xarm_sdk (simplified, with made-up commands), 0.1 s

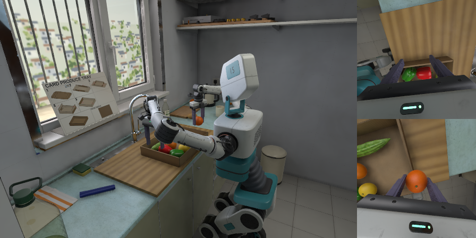R 397 -209 146, 0 -1 -100, -39 -92 1, 68. L 439 263 173, 0 0 -100, 100 -1 0, 89. Base. Camera -258 1123 761, 49 -79 -37, -86 -52 -3
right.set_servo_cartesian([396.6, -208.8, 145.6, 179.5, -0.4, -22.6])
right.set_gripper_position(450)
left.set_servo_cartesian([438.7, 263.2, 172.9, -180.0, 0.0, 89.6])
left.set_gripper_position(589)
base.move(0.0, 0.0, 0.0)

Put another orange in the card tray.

right.set_servo_cartesian([386.5, -147.2, 131.2, 180.1, 0.1, -22.6])
right.set_gripper_position(423)
left.set_servo_cartesian([438.7, 263.3, 172.8, -180.0, 0.1, 89.6])
